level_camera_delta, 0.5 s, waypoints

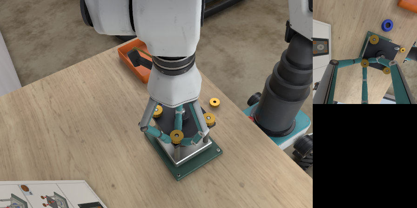R 6 467 280, 1 100 0, 93 0 36, 22, tips 0 -18 198, 15 9 199, -16 8 199. Camera 594, -6 79 61, 100 8 0

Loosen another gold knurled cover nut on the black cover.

R500500500499358500485t500510497i487492495m514494495
